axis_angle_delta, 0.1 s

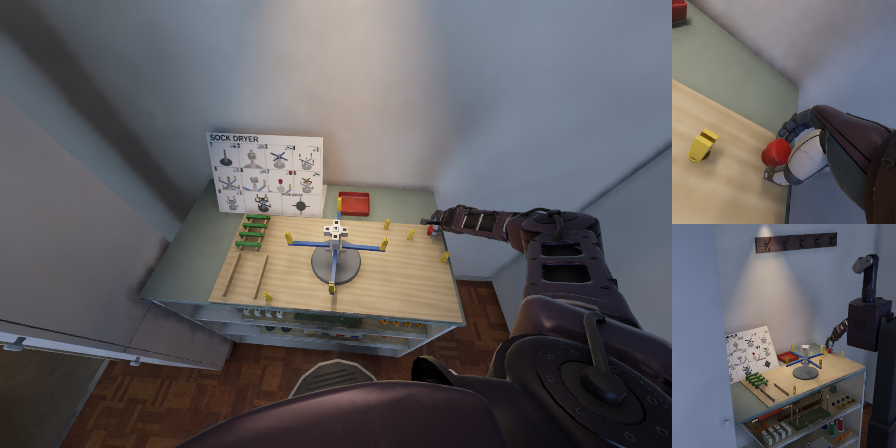R 518 -455 43, 0 0 -100, 87 -49 0, 44, tips 12 11 105, 20 68 106, 5 67 105, -8 33 56, -18 33 50. Base. Camera 124 -18 709, 59 -12 -80, -20 -98 0

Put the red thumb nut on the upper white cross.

position: 0.0 0.0 -0.1; rotation: -0.67 -0.74 0.06 0.1; gripper: 4.4; thumb: 0.0 0.0 0.0; index: 0.0 0.1 0.0; middle: 0.0 -0.1 0.0; ring: 0.0 0.0 0.0; little: 0.0 -0.1 0.0
base: 0.0 0.0 0.0
